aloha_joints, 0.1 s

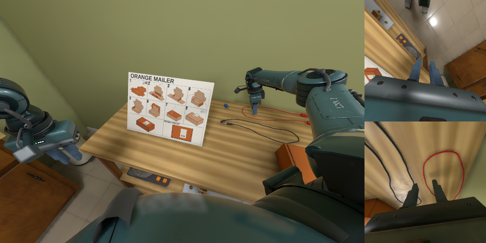R joints 91 56 -118 43 -88 81 -64, 464 -630 63, -22 -28 -94, 79 -62 0, 36. L joints 112 51 -109 117 -79 83 -117, 401 206 177, 0 1 -100, 0 100 1, 22. Torso joints 475. Base. Head -22 44. Camera 105 -30 507, 67 -27 -70, -38 -93 0
[1.954, 0.891, -1.911, 2.036, -1.375, 1.444, -2.050, 0.20, 1.582, 0.973, -2.059, 0.752, -1.541, 1.409, -1.108, 0.33, 0.475, 0.000, 0.000, 0.000, -0.385, 0.769]

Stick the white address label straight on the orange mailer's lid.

[1.954, 0.892, -1.911, 2.037, -1.375, 1.444, -2.049, 0.20, 1.584, 0.973, -2.058, 0.753, -1.542, 1.415, -1.106, 0.33, 0.475, 0.000, 0.000, 0.000, -0.383, 0.769]
